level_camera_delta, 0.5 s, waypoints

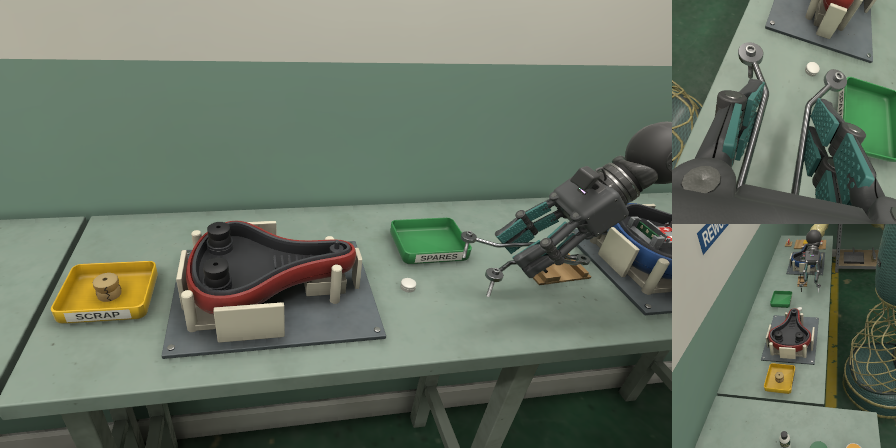R 308 411 561, -72 69 -11, -15 0 99, 49. Camera 511, 3 56 83, 100 -5 0

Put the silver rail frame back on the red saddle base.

R403427502500499498490
